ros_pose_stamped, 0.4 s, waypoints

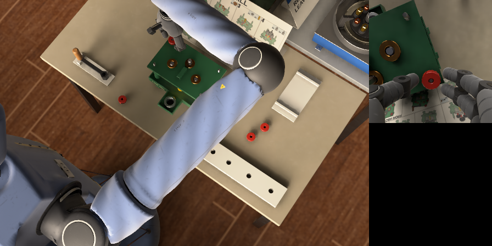R 732 31 979, -1 1 -100, 41 91 0, 38, tips 0 -31 176, 15 30 178, -15 30 178. Base. Camera 196 -504 2509, 19 20 -96, 59 -81 -5
pose: {position: {x: 0.7321, y: 0.0314, z: 0.9793}, orientation: {x: -0.209, y: -0.978, z: -0.002, w: 0.005}}
gripper: {position: 0.0385}
thumb: {thumb_x: 0.0000, thumb_y: -0.0312, thumb_z: 0.1764}
index: {index_x: 0.0152, index_y: 0.0300, index_z: 0.1778}
middle: {middle_x: -0.0152, middle_y: 0.0296, middle_z: 0.1780}
base: {forward: 0.0000, left: 0.0000, turn_left: 0.000}

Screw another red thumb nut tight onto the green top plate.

pose: {position: {x: 0.7321, y: 0.0314, z: 0.9933}, orientation: {x: -0.209, y: -0.978, z: -0.002, w: 0.005}}
gripper: {position: 0.0388}
thumb: {thumb_x: 0.0000, thumb_y: -0.0318, thumb_z: 0.1764}
index: {index_x: 0.0152, index_y: 0.0307, index_z: 0.1780}
middle: {middle_x: -0.0152, middle_y: 0.0301, middle_z: 0.1781}
base: {forward: -0.0004, left: 0.0007, turn_left: 0.000}
